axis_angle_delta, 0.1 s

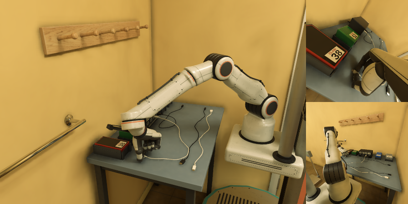R 520 379 -3, 0 0 -100, 10 -100 0, 0, tips 24 52 154, 27 80 156, 9 61 96, -14 58 85, -30 57 77. Base. Camera 70 1157 620, 42 -83 -36, -90 -45 -2

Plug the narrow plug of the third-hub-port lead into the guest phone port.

position: 0.1 0.0 0.3; rotation: -0.73 0.43 0.53 0.1; gripper: 0.0; thumb: 0.2 1.5 -0.7; index: 0.2 -1.4 -0.8; middle: 0.0 0.0 -0.3; ring: 0.0 0.1 -0.3; little: 0.0 0.1 -0.2
base: 0.0 0.0 0.0
